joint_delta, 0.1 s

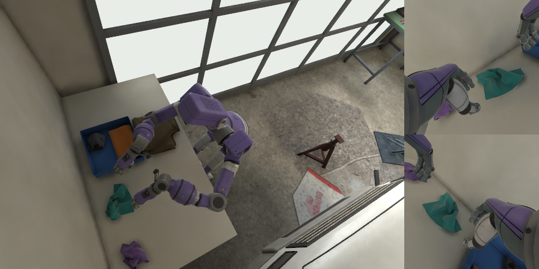R joints 84 23 -38 102 26 -92 35, 624 -95 154, 14 1 -99, 99 10 14, 42, tips 14 18 124, 21 75 125, 4 75 125, -13 76 122. L joints 107 37 -71 98 45 -74 53, 637 103 155, 14 -2 -99, -98 11 -14, 42, tips 15 -19 124, 21 -75 126, 4 -76 125, -13 -75 122. Torso joints 369. Base. Camera 680 404 1469, -38 -30 -87, -79 59 15

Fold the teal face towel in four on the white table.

R500500500499500500500501t500500500i500500500m500500500r500500500 L499493499481508512482501t500500500i500501500m500500500r500499500 B500500500
